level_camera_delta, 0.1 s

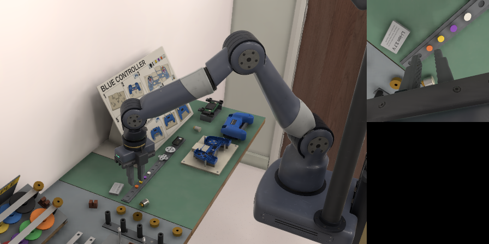R -111 812 1024, 1 100 0, 77 -1 63, 23. Base. Camera 858, 2 51 86, 100 -4 0

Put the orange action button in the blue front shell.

R501504500500500500500 B500500500
